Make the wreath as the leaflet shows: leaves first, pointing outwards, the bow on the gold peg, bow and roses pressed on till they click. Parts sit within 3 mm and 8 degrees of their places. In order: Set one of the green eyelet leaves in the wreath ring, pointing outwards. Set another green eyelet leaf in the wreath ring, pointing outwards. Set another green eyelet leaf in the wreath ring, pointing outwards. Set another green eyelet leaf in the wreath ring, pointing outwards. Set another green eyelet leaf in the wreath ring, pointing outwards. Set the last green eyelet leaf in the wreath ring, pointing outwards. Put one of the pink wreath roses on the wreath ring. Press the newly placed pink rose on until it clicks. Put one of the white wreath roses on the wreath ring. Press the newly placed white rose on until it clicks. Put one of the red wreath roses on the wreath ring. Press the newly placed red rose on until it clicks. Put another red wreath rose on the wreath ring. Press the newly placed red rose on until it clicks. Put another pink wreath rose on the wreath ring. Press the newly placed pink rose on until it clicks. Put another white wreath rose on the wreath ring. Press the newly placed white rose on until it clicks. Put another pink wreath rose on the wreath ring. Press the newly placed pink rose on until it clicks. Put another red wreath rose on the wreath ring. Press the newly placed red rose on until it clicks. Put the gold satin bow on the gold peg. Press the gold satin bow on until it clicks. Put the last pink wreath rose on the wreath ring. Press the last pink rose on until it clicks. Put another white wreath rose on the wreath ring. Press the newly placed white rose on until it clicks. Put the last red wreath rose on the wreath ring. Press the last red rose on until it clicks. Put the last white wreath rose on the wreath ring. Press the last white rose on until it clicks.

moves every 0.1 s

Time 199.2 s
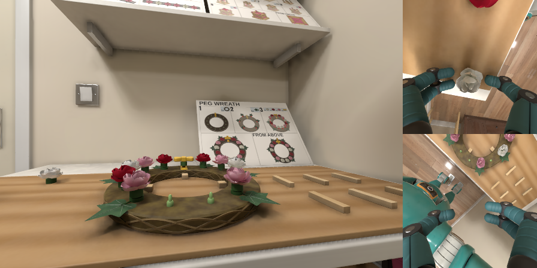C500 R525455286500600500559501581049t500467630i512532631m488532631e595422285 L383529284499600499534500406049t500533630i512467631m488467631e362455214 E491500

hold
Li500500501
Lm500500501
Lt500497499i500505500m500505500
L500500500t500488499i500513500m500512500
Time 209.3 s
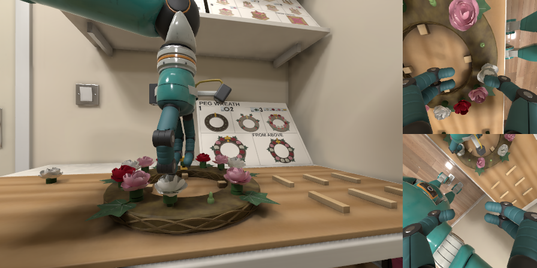C500 R525455286500600500559501581049t500467630i512532631m488532631e595422285 L489515309500600498492498400047t500532631i512468632m488468631e418444289 E491500

L490488497502497500500t500506505
L479484494502494500500
L464489491501490500500t500499498
L451496489500487500500t500497496e457495476
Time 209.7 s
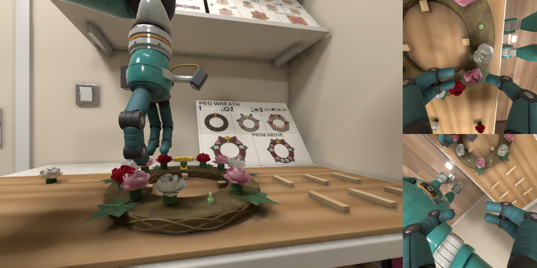C500 R525454286499600500559501581049t500467630i512532631m488532631e595422285 L477510306500600500504500400051t500536633i512468632m488468631e409442284 E491500

L444500488500485500500e453497470
L443500487500484500500e452499465
L442500487500484500500e455503462
L442500487500485501500e458505459
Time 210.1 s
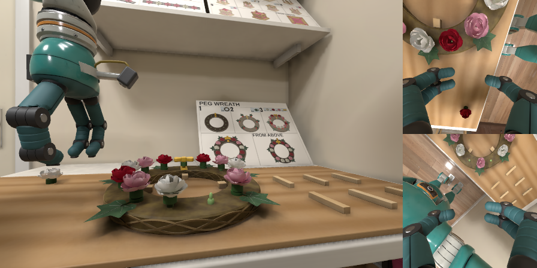C500 R525455286499600500559501581049t500467630i512532631m488532631e595422285 L452510301501600501527500404049t500534631i512468632m488468631e388441269 E491500

L442501487499485501500e461507456
L443500487499484500500e465508453
L443500487500484500500e469509450
L444501487500485501500
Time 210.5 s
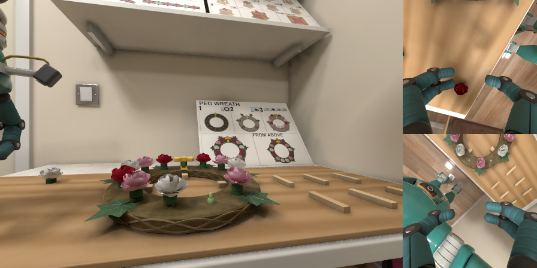C500 R525455286499600500559501581049t500467630i512532631m488532631e595422285 L426510295501600500549500413049t500534630i512468632m488468631e372445248 E491500

L449503488499487501500
L457506491499488501500
L472512494500492501500
L487515497
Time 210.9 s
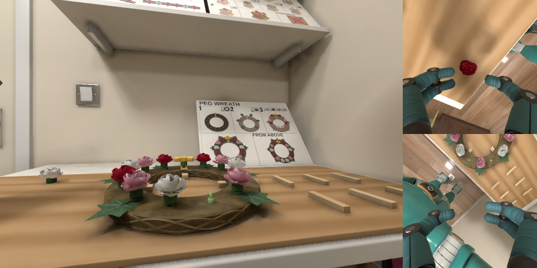C500 R525454286500600500559501581049t500467630i512532631m488532631e595422285 L411514291500600500561500421049t500534630i512468632m488468631e365449233 E491500

L496510499
hold
hold
hold
L501500501500499500500
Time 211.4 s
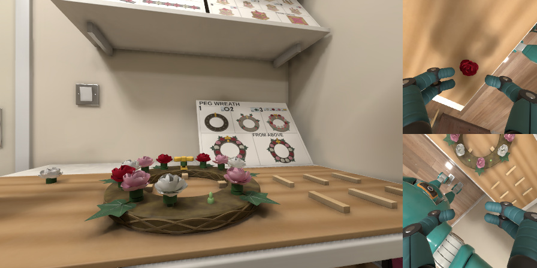C500 R525455286500600500559501581049t500467630i512532631m488532631e595422285 L410515291500600500561500421049t500534630i512468632m488468631e365450232 E491500

hold
L500500500500500500500
hold
L500502500
L500509501
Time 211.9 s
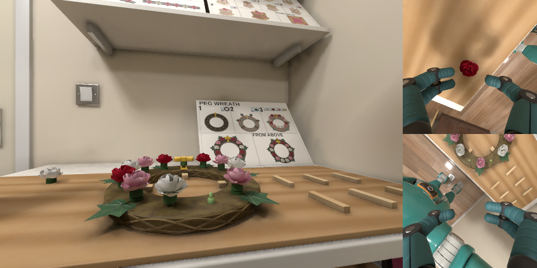C500 R525455286500600500559501581049t500467630i512532631m488532631e595422285 L410516292500600500562500421049t500534630i512468632m488468631e365450232 E491500

L499517501
L499523501
L500525500
L501523500
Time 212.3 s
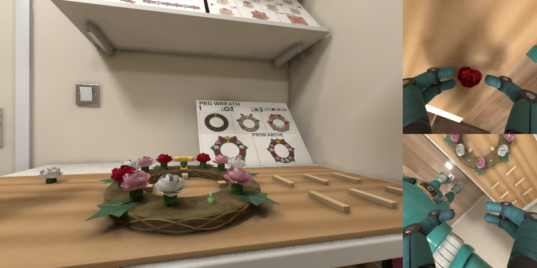C500 R525455286500600500559501581049t500467630i512532631m488532631e595422285 L410526292500600500562500421049t500534630i512468632m488468631e365452234 E491500

L500519500
L500511500
hold
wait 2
L500501499t500493500i500508500m500509500
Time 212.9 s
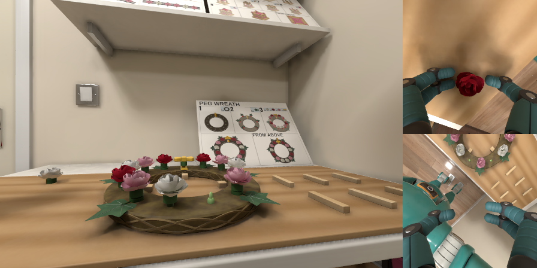C500 R525455286500600500559501581049t500467630i512532631m488532631e595422285 L410529292500600500562500421049t500534630i512468631m488468631e365453235 E491500

L500500500t500489500i500512500m500512500
L500499500m500512500
Lt500489500i500512500m500513500
Lt500491500i500512500m500512500
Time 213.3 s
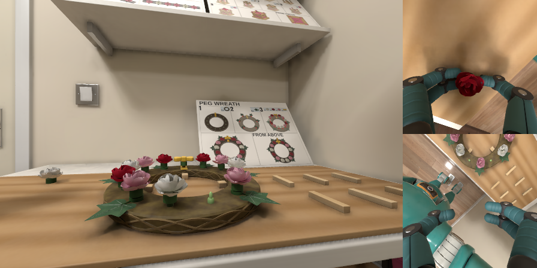C500 R525455286500600500559501581049t500467630i512532631m488532631e595422285 L410529292500600500562500421025t500522630i512479631m488480631e365453235 E491500

Lt500493499i500506499m500506499
Lt500493499i500506499m500505499
Lt500504499i500502499m500502499
Lt500503499i500503499m500504499
